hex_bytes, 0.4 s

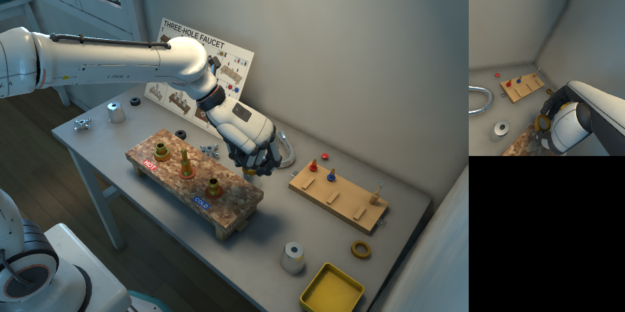R 36 599 587, 2 100 0, 94 -2 -35, 36, tips 21 38 176, 34 96 178, 9 95 178, -15 61 80, -31 59 73. Base. Camera 777, 0 70 71, 100 1 0

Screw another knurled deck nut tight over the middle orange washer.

7BA3746AA80C7F0613D7C800800800800800800800800800800800800800800800800800800
